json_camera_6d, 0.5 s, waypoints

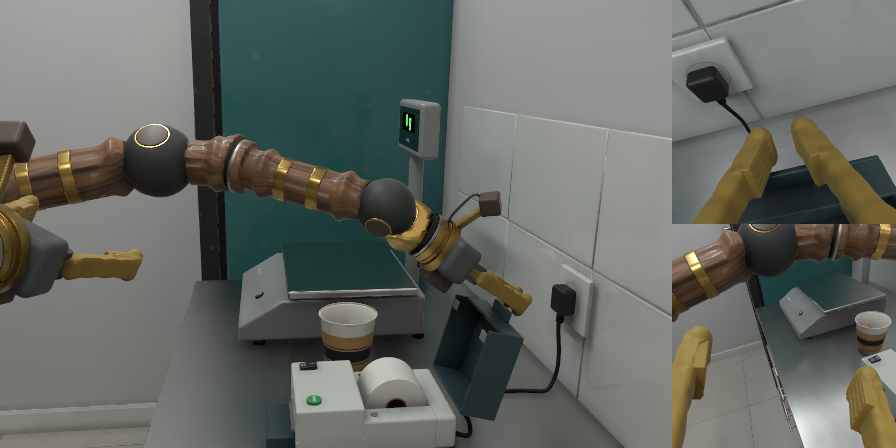R -245 13 570, 12 -4 99, 89 44 -9, 100. L 230 96 785, 81 55 22, 10 23 -97, 14. Camera 1376, 1 -97 -24
{"right": {"position": [-0.245, 0.013, 0.570], "rotation": [0.434, -0.897, -0.083, 0.893, 0.441, -0.088], "gripper": 0.100}, "left": {"position": [0.230, 0.096, 0.785], "rotation": [0.584, -0.801, -0.131, 0.103, 0.233, -0.967], "gripper": 0.014}}

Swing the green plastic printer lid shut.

{"right": {"position": [-0.245, 0.014, 0.571], "rotation": [0.434, -0.897, -0.084, 0.894, 0.440, -0.088], "gripper": 0.100}, "left": {"position": [0.170, 0.081, 0.774], "rotation": [0.778, -0.625, -0.061, 0.111, 0.233, -0.966], "gripper": 0.014}}
